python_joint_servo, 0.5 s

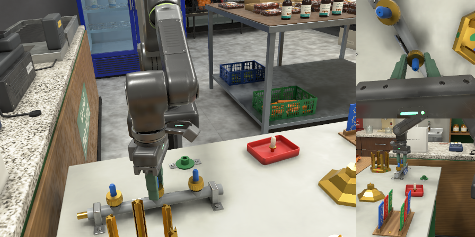R joints -4 48 74 0 57 108, 629 -25 63, 0 0 -100, 97 -24 0, 34. Torso joints 421. Camera 1181 7 495, -90 4 -44, 7 100 -6
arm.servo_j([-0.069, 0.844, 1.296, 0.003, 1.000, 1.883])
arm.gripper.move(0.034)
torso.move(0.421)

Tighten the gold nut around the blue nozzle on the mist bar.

arm.servo_j([-0.069, 0.842, 1.298, 0.002, 0.998, 2.169])
arm.gripper.move(0.022)
